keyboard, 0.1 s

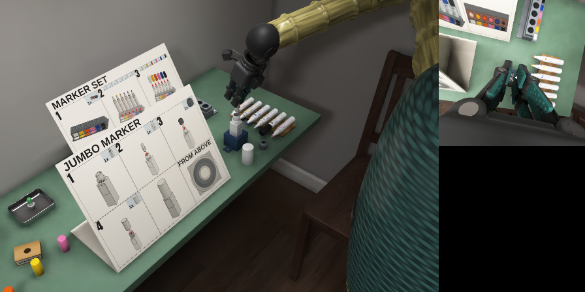R 44 753 1084, -28 92 28, 71 0 71, 12. Camera 933, 0 66 75, 100 0 0

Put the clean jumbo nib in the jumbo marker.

> f5 x12
